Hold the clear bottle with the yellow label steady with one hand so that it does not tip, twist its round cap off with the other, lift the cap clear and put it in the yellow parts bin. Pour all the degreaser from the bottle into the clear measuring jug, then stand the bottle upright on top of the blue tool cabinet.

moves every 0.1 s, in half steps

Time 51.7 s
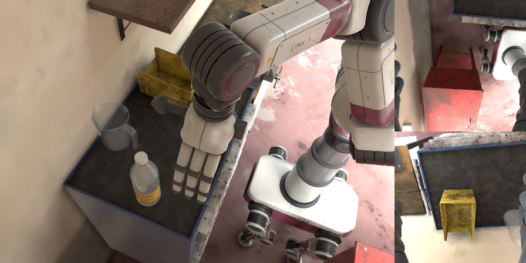C556 R554632425500600500462500407126t500425645i523574647m500574647r477574647e615576475 L509622319500600500538500593126t500576645i523426647m500426647r477426647e573575365

Rt500501500i500499500m500499500r500499500 Lt500499500i500501500m500501500r500501500
R498500499500504500500t500509500i500491500m500491500r500491500 L499512502504500505500t500491500i500509500m500509500r500509500
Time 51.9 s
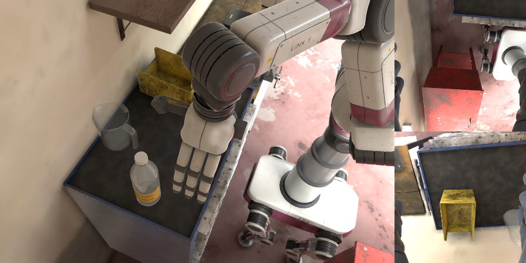C556 R554632425500600500462500407126t500425645i523573647m500573647r477573647e615576475 L509622319500600500538500593126t500576645i523426647m500426647r477426647e573575365

R496500499500512500500t500512500i500488500m500488500r500488500 L498528503508502513500t500488500i500512500m500512500r500512500
R492502497500520500500t500511500i500489500m500489500r500489500 L497548505511502522500t500489500i500511500m500511500r500511500
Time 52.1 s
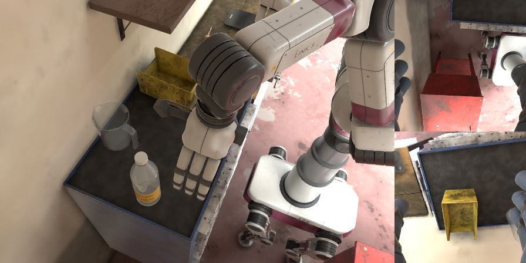C556 R553632425500600500457500410112t500434646i523564647m500564647r477564647e615576474 L508626320494600504539499592113t500567645i523436647m500436647r477436647e575574365

R492502494500526500500t500508499i500490499m500490499r500490499 L497562505514502529500t500495500i500499500m500499500r500499500
R490502493500530500500t500507499i500489499m500489499r500489499 L495570507516504533500t500493502i500503501m500503501r500503501
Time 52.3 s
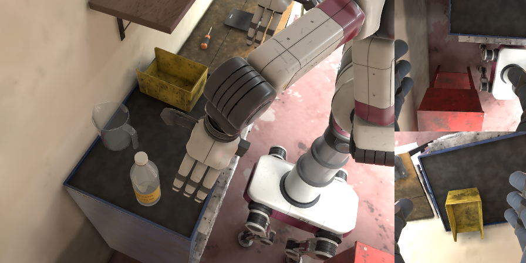C556 R552632424500600500450500413104t500437646i523560647m500560647r477560647e615576473 L508632321485599508539498592109t500564645i523438647m500438647r477438647e578572365

R489502495500532500500t500506500i500489500m500489500r500489500 L494572505517504534500t500502500i500503500m500503500r500503500e531484487
R489504495500532500500t500507500i500488500m500488500r500488500 L494574508519504535500t500499499i500504499m500504499r500504499e516492492
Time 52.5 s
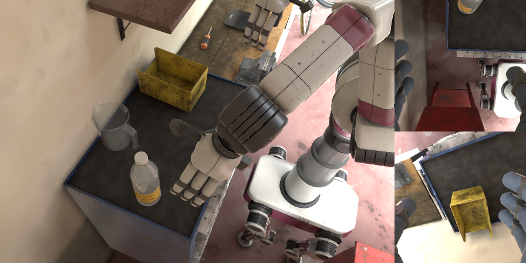C556 R551632423500600500441500420094t500441645i523552646m500552646r477552646e615576471 L507639321474595514541498591106t500562646i523438647m500438647r477438647e582571364

R488504496500532500500t500507500i500487500m500487500r500487500 L493574507519502535500t500499498i500503499m500503499r500503499e501498491
R488504496500530500500t500508500i500488500m500488500r500488500 L493574507517502534500t500491501i500503501m500503501r500503501e490500483
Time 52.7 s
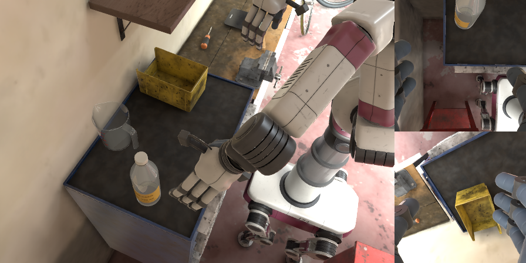C556 R550633423500600500429500429080t500445645i523543647m500543647r477543647e615576469 L505649323459588523543496590104t500562645i523441647m500441647r477441647e582570363

R489504495500530500500t500509500i500490500m500490500r500490500 L494576505517504534500t500476501i500511501m500511501r500511501e482502473
R490504493500530500500t500510499i500495500m500495500r500495500 L494576505517504534500t500497500i500502500m500502500r500502500e470506462
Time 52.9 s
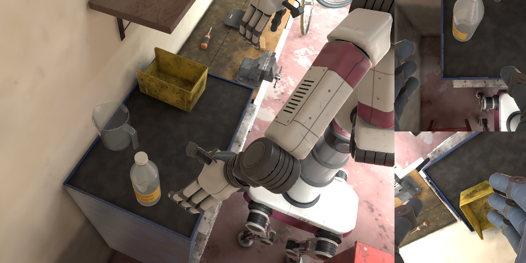C556 R549633423500600500424500435073t500448645i523539647m500539647r477539647e615575467 L505655323451583527544496590094t500556646i523444647m500444647r477444647e580571360

R489504495500530500500t500510500i500496500m500496500r500496500 L493576507517504534500t500490500i500506500m500506500r500506500e459512454
R488506496502530501500t500511500 L491574509517504534500t500511498i500494499m500494499r500494499e445522449
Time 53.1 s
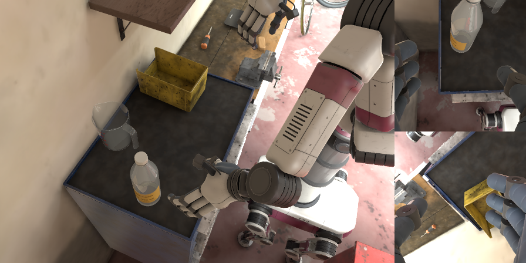C556 R548633422500600500415500447063t500455645i523536647m500536647r477536647e614575465 L504665324440572535546496589086t500551646i523447647m500447647r477447647e576572355

R489506495500530500500t500501500i500499500m500499500r500499500 L493576507517502534500e433532438
R489504495500532500500t500508499i500494499m500494499r500494499 L493576507517502534500e433538414
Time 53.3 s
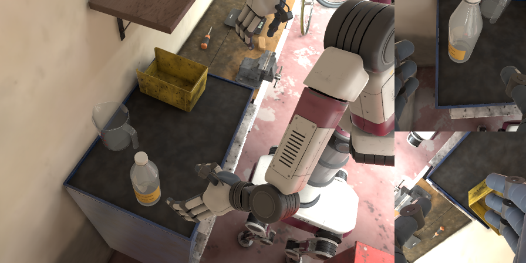C556 R547634422500600500411500454059t500458645i523536647m500536647r477536647e614575463 L503671325434564538547496588095t500556646i523444647m500444647r477444647e569575349

R489504495500532500500t500504500i500499500m500499500r500499500 L491576506517504534500e437548392
R490506493500530500500t500505500 L491576506519504535500e436566382
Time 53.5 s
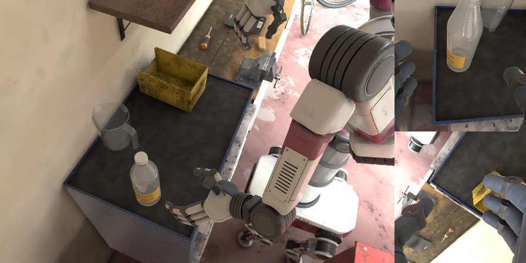C556 R545635421500600500405500467054t500461645i523533646m500533646r477533646e614575461 L502681326425550544549496587100t500559645i523442647m500442647r477442647e562580338

R489508495500530500500t500508499i500498500m500498500r500498500 L493576507519504535500
R488506496500530500500t500502500i500502500m500502500r500502500 L491576509517504534500
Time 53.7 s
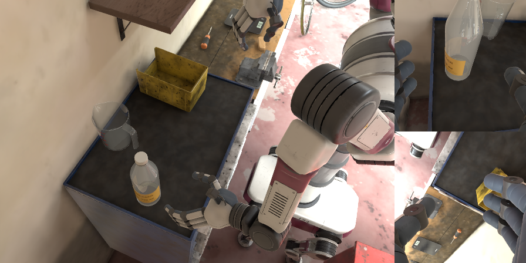C556 R544635420500600500402500478051t500464645i523533646m500533646r477533646e614576459 L501688327420537548551497586101t500560645i523441647m500441647r477441647e556588325

R489506495500530500500 L491576509517504534500t500501500e460614372
R490508493500530500500i500502500m500502500r500502500 L491576509517502534500e474628374
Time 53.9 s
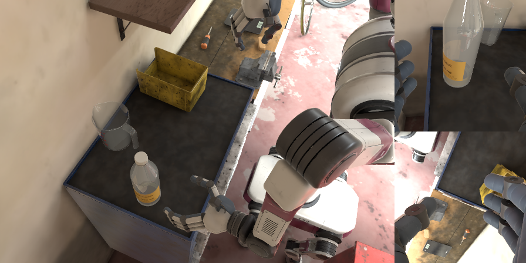C556 R543636420500600500401500489052t500464645i523534646m500534646r477534646e613576457 L499696328417524551552498586101t500560645i523441647m500441647r477441647e551600312

R489506495502532501500 L493576507517502534500e483640388
R491506496502528501500t500499500 L494566505515504530500e494628415
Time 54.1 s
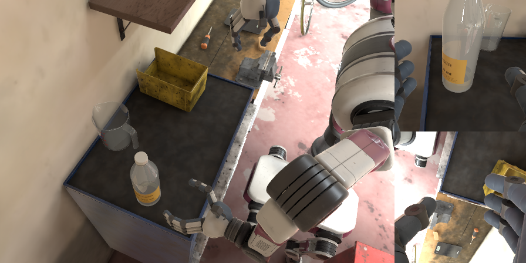C556 R542637419500600500400500501053t500464645i523535646m500535646r477535646e613576455 L499704329415510552552499585102t500560645i523441647m500441647r477441647e549615300

R492506497500520500500 L494552505513504524500
R496502499500512500500 L497530505507502515500
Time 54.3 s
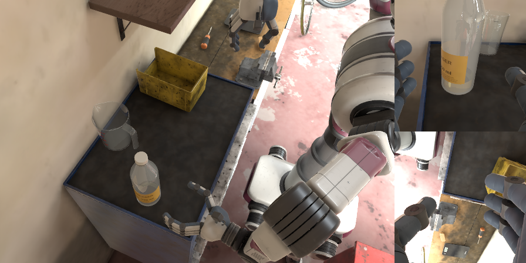C556 R541637419500600500400500506053t500464645i523535646m500535646r477535646e612577454 L498708329415503553553499585102t500561645i523441647m500441647r477441647e549627293

L500512503
hold
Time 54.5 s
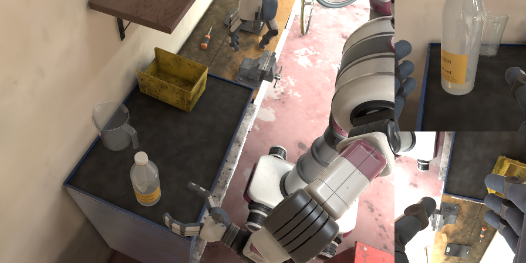C556 R541637419500600501400500508053t500464645i523535646m500535646r477535646e612577453 L498709329415500553553500585102t500561645i523441647m500441647r477441647e550630291

hold
hold
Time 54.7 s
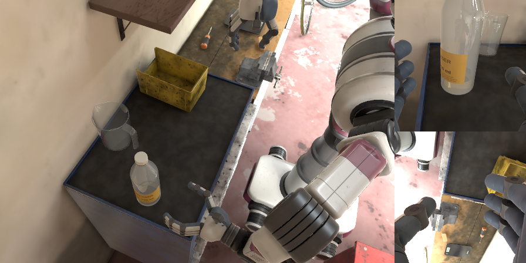C556 R541637419500600501400500508053t500464645i523535646m500535646r477535646e612577453 L498709330415500553553500585102t500561645i523441647m500441647r477441647e550630291

R497500498500508500500 L479504512t500495500i500505500m500505500r500505500
R495502497500518500500e491504506 L456506528t500495501i500502501m500502501r500502501
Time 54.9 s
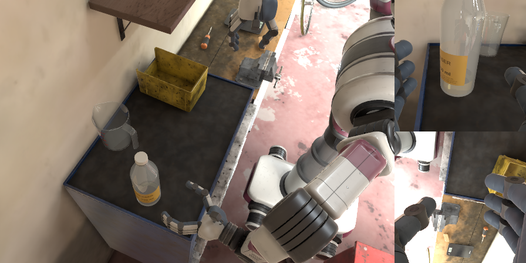C556 R541637419500600501401500512053t500464645i523535646m500535646r477535646e612577453 L495710331415500553553500585098t500559645i523443647m500443647r477443647e550630292

R491504496500526500500 L434508542t500497500i500503500m500503500r500503500
R488506496500530500500e487508501 L421506550t500497501i500502500m500502500r500502500e473514528
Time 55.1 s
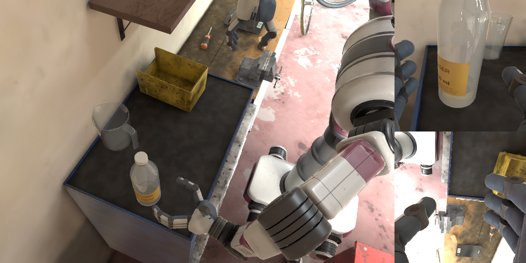C556 R540638418500600500403500522053t500464645i523535646m500535646r477535646e611577454 L488710336415500553553500585095t500557645i523444647m500444647r477444647e548632293

R486506495500534500500e487510501 L421504550t500490501i500506500m500506500r500506500e469512537
R486506495499534502500e485510504 L431502547t500495500i500506500m500506500r500506500e471510538
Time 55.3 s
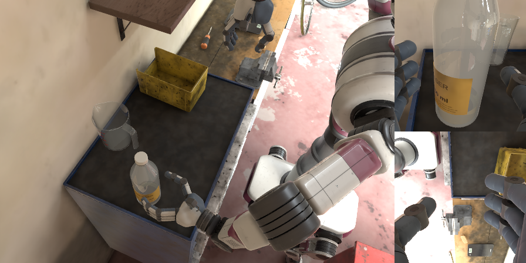C556 R538638418500600500406500535053t500464645i523535646m500535646r477535646e609579454 L479711341416500554554500584088t500553646i523447647m500447647r477447647e545633297

R489506495500534500500e488508496 L447500536t500491500i500512500m500512500r500512500
R489508495500534500500e491508489 L467500523t500493499i500511500m500511500r500511500
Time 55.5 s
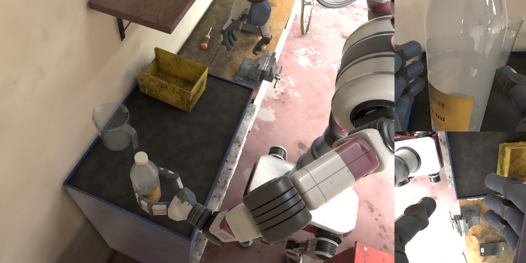C556 R537639417500600500411500546053t500464645i523535646m500535646r477535646e608579453 L474711344416500554554500584079t500550646i523453647m500453647r477453647e542634300

R489508495500534500500e491508491 L483500510i500511500m500511500r500511500
R489510492500534500500e487510498 Lt500501500i500500499m500500499r500505500
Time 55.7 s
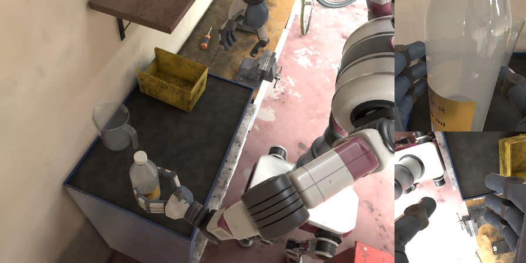C556 R536640416500600500418500557053t500464645i523535646m500535646r477535646e607580452 L473711345415500553553500585074t500549645i523458647m500458647r477458647e541635301

R487510494500534500500e488510496 Lt500499500i500501500m500501500r500501500
R486510495500534500500e491510491 Lt500490500i500504500m500504500r500503500
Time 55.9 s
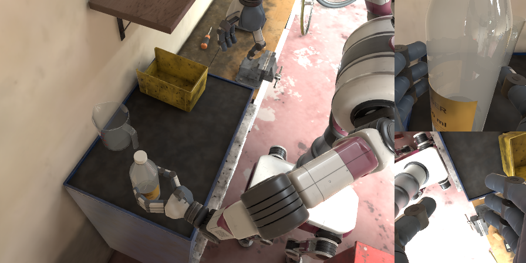C556 R534641416500600500426500567053t500464645i523535646m500535646r477535646e605581452 L473711345415500553553500585075t500550645i523457646m500457646r477458647e541634301

R489510495500534500500e490510493 Lt500483499i500509500m500509500r500506499
R489510495500532500500e488510499 Lm500508499
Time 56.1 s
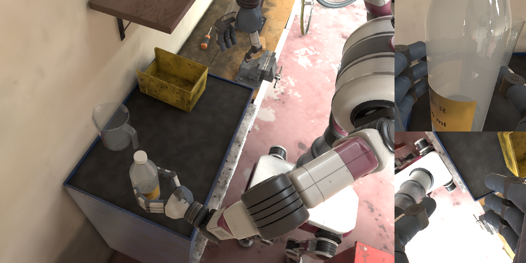C556 R533642415500600500434500575053t500464645i523535646m500535646r477535646e604583451 L473711345415500553553500585072t500547645i523458647m500458647r477458647e541634301

R491510496500526500500e488510504 Lt500481498i500512499m500512499r500511499
R492508497500520500500e492508504 Lr500511499
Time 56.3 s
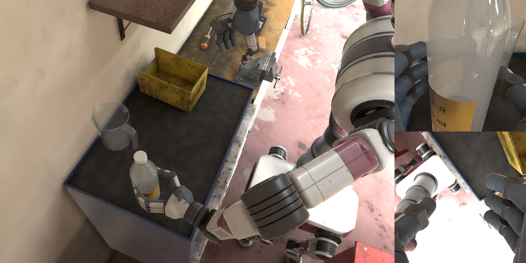C556 R532643415501600500441500581053t500464645i523535646m500535646r477535646e603584451 L473711345415500553553500585070t500546645i523459647m500459647r477459647e541634301

Re496504502 Li500512499m500512499r500511499
R498500499500504500500 Lt500482498
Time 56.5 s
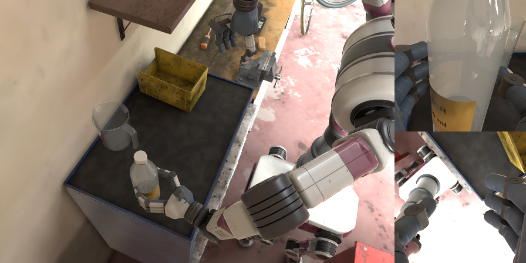C556 R532643415500600500444500583053t500464645i523535646m500535646r477535646e602584451 L473711345415500553553500585069t500546645i523460647m500460647r477460647e541634301

R500500500
hold
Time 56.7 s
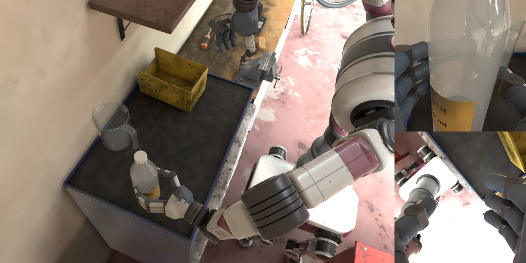C556 R532643415501600500444500583053t500464645i523535646m500535646r477535646e602584451 L473711345415500553553500585068t500546645i523461647m500461647r477461647e541634301

hold
Re495504514
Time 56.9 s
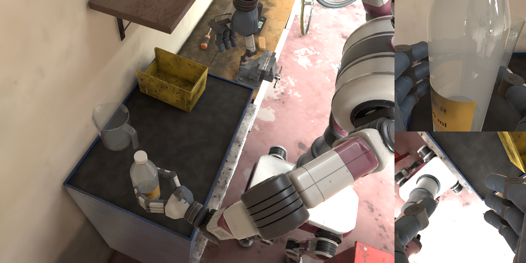C556 R532643415500600500444500583053t500464645i523535646m500535646r477535646e602584451 L473711345415500553553500585068t500546645i523461647m500461647r477461647e541634301

Re485512531
Re477520543
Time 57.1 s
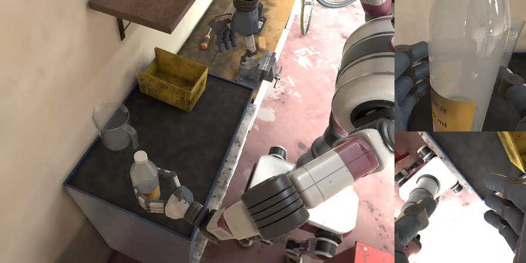C556 R532643415500600500444500583053t500464645i523535646m500535646r477535646e601585454 L473711345415500553553500585068t500546645i523461647m500461647r477461647e541634301

Re472526546
Re470530543
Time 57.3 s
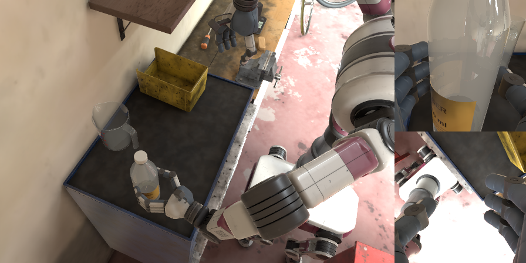C556 R532643415500600500444500583053t500464645i523535646m500535646r477535646e598588459 L473711345415500553553500585068t500546645i523461647m500461647r477461647e541634301

Re471534538
R498502499500504500500e475532529 L505492506
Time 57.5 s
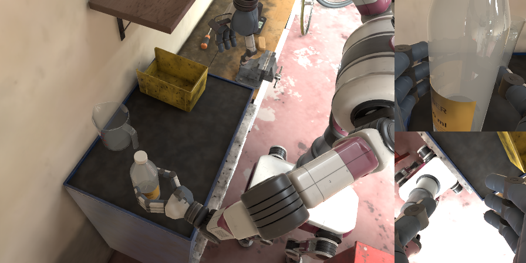C556 R532643415500600500444500583053t500464645i523535646m500535646r477535646e595591463 L473711345415500553553500585068t500546645i523461647m500461647r477461647e541634301

R496502499500512500500e486518510 L515478518500504500500
R492504497500520500500 L530470538500510500500
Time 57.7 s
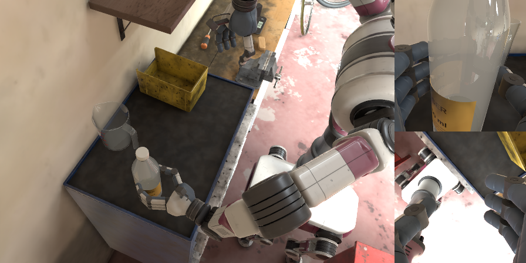C556 R531644415500600500447500585053t500464645i523535646m500535646r477535646e593594464 L474709347416500554554500584068t500546645i523461647m500461647r477461646e542633301

R492506494500528500500 L548476563500518500500
R490508493500532500500 L561486580502524501500
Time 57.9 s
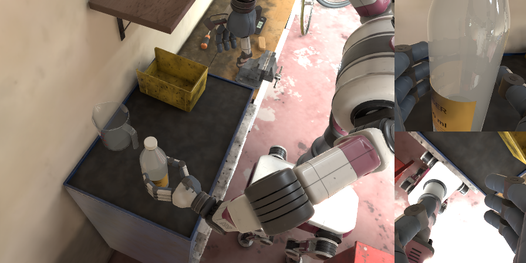C556 R531644414500600500456500590053t500464645i523535646m500535646r477535646e593594463 L479706353419501559559500581068t500546645i523461647m500461647r477461646e542630302

R488510496500534500500 L566494588502528501500
R486512495502534501500e494508491 L567498589500530500500e484496533
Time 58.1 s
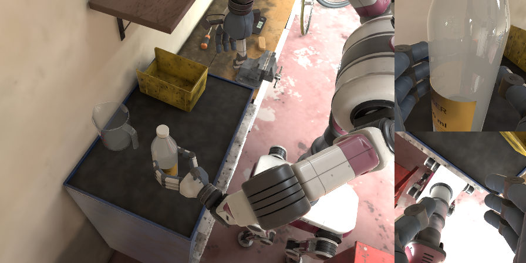C556 R529645413501600500467500595053t500464645i523535646m500535646r477535646e592594461 L486706362425500567566500575068t500546645i523461647m500461647r477461646e541629304

R489514495502534501500e489514495 L568498587500530500500e481496538
R489516495500534500500 L568498587500530500500e482500536
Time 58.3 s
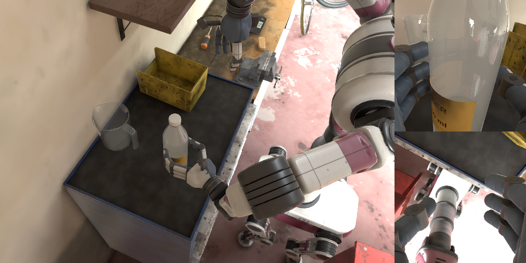C556 R528647413500600501483500598053t500464645i523535646m500535646r477535646e591596460 L495705374435500576576500565068t500546645i523461647m500461647r477461646e539629308

R489516495499534502500 L567498589500530500500e481502541
R487516494499534502500 L567498589500530500500e479502547
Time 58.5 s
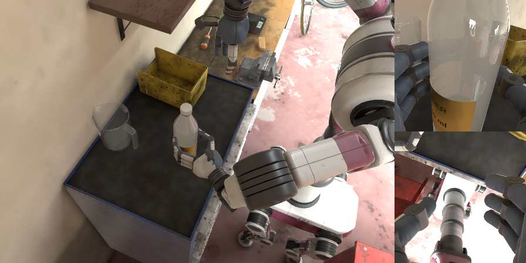C556 R526649412500600500495500600053t500464645i523535646m500535646r477535646e590596459 L503705384443500582582500557068t500546645i523461647m500461647r477461646e537629312

R489518495500534500500 L568498587500530500500e481502545
R489520495500534500500 L568496587500530500500e482506551
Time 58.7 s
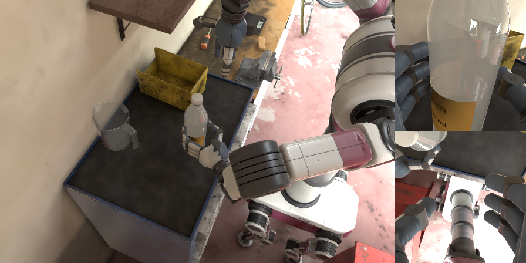C556 R526650412500600500505500600053t500464645i523535646m500535646r477535646e590597458 L508705391450500586586500550068t500546645i523461647m500461647r477461646e535629317

R487520494500534500500 L568498587500530500500e482506553
R488518496500530500500e490514493 L561498580500528500500e484504555
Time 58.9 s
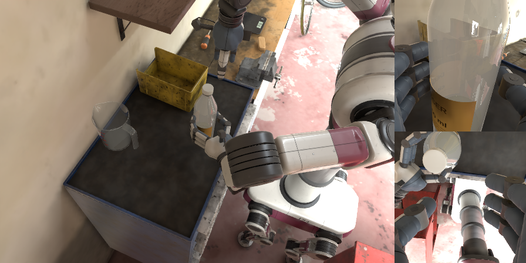C556 R524653411500600500520500598053t500464645i523535646m500535646r477535646e589598457 L517705403462500592592500538068t500546645i523461647m500461647r477461646e533630322

R492514497500524500500e490514500 L548498563500522500500e488502545
R495510497500516500500e493510503 L530498541500514500500
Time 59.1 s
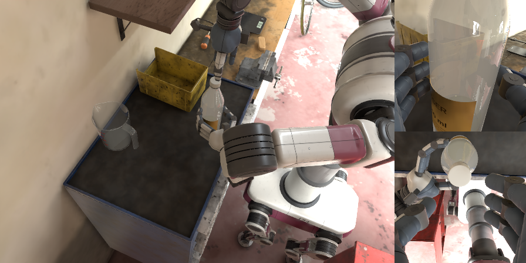C556 R523654411500600500528500596053t500464645i523535646m500535646r477535646e588600457 L522705409468500595595500532068t500546645i523461647m500461647r477461646e531630327

Re496506502 L515498518
hold
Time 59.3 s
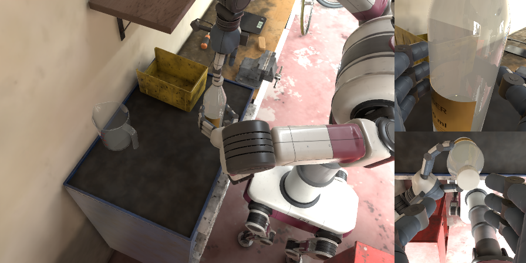C556 R523655411500600500530500596053t500464645i523535646m500535646r477535646e587600457 L523705410469500595595500531068t500546645i523461647m500461647r477461646e531630329

hold
hold
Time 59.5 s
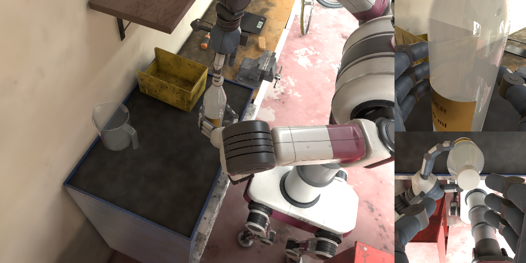C556 R523655410500600500530500596053t500464645i523535646m500535646r477535646e587601457 L523705410470500595595500530068t500546645i523461647m500461647r477461646e531630329

R500524507t500503500i500497500m500497500r500497500
R499548512t500507499
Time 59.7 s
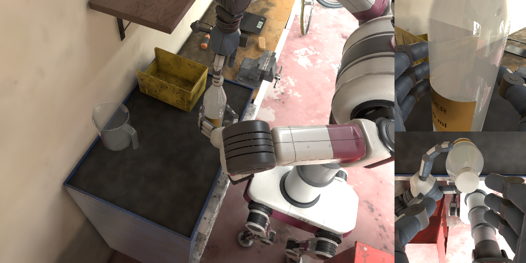C556 R523658411500600500529500596051t500464645i523534646m500534646r477534646e587601457 L523705410470500595595500530068t500546645i523461647m500461647r477461646e531630329

R498560513t500502500
R498560510t500508499i500496500m500496500r500496500
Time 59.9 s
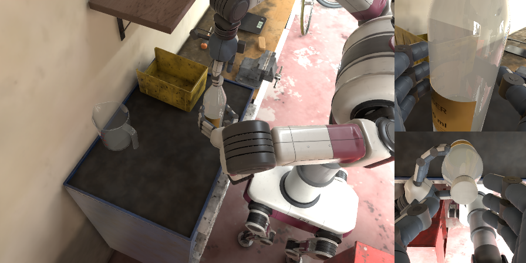C556 R523664413501600500529500596047t500467645i523532646m500532646r477532646e586602459 L523705410470500595595500530068t500546645i523461647m500461647r477461646e531630329

R499546504t500502500i500497500m500497500r500497500
R500528503t500504500i500495500m500495500r500495500e495510511
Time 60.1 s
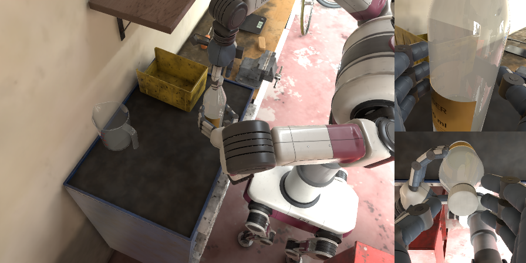C556 R523669413501600500529500596042t500470644i523530646m500530646r477530646e586603461 L523705410470500595595500530068t500546645i523461647m500461647r477461646e531630329

R500512500t500504500i500495500m500495500r500495500e497508508
Ri500495500m500495500r500495500
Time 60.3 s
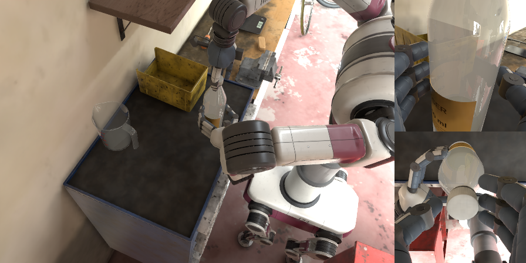C556 R522670413500600500529500596037t500472644i523527646m500527646r477527646e585604461 L523705410470500595595500530068t500546645i523461647m500461647r477461646e531630329

Rt500504500i500495500m500495500r500495500
Rt500504500i500495500m500495500r500495500
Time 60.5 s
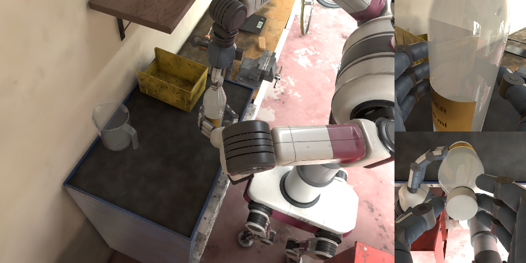C556 R522670413500600500529500596034t500473644i523525646m500525647r477525646e585604461 L523705410470500595595500530068t500546645i523461647m500461647r477461646e531630329

Ri500495500m500495500r500495500
Rt500504501i500495500m500501500r500495500
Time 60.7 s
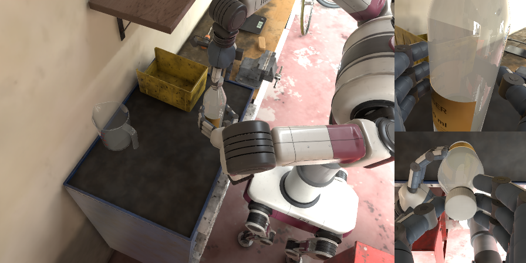C556 R523670413500600500529500596031t500475644i523522646m500524647r477522646e585604461 L523705410470500595595500530068t500546645i523461647m500461647r477461646e531630329

Rt500499501i500495500r500495500
Ri500495500r500495500
